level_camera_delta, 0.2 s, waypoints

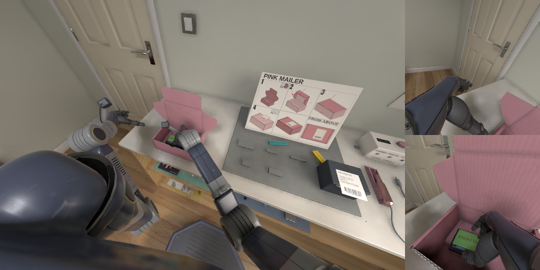R -137 547 437, -54 83 14, 26 0 97, 33, tips 15 13 124, 14 80 126, 7 43 74, -10 40 66, -21 39 59. L -307 416 443, 47 62 63, 80 0 -60, 96, tips 15 12 123, 21 -106 124, 4 -106 125, -13 -107 122, -28 -104 102. Base. Head 22 50. Camera 588, 0 77 64, 100 0 0

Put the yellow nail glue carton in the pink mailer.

R500480499500500500501t500499500i500500500m500500500r500500500l500500500 L500500500
